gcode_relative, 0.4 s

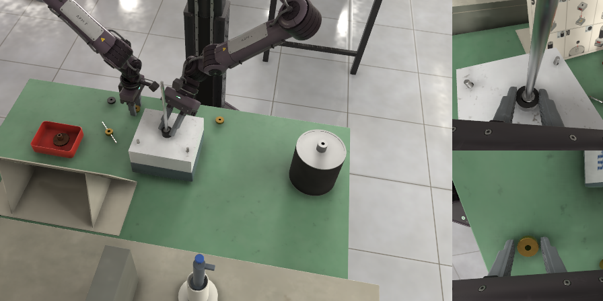R 330 -166 775, -1 -1 -100, 100 -9 -1, 38. L 497 2 899, 70 -30 -65, -39 -92 0, 31. Base. Camera 1376 309 2025, -59 -8 -80, -18 98 4

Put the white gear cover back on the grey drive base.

T1 G91 G1 X0.8 Y-0.1 Z0.0 A0.0 B0.0 C0.0 S18.6
T2 G91 G1 X-0.1 Y-0.2 Z-1.1 A0.2 B0.2 C0.3 S50.1
